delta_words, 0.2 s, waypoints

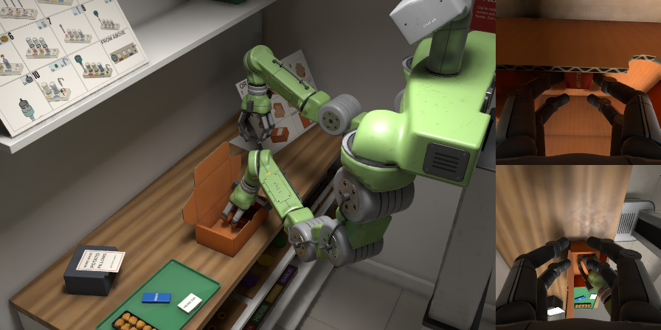R 23 888 1447, -3 99 -14, 87 -4 -49, 24, tips 19 -20 147, 18 20 147, -18 20 147, -18 -20 147. L -45 1076 1276, -32 93 19, -49 1 -87, 39, tips 18 28 146, 18 -28 146, -18 -21 145, -18 22 146. Base. Camera 1961, 0 57 82, 100 0 0

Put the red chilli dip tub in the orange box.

R right 0 close 1t500500500i500500500m500500500r500500500 L down 2 near 1 tipaway 0 open 14t501507501i500492501m500492500r500507500 B500500500
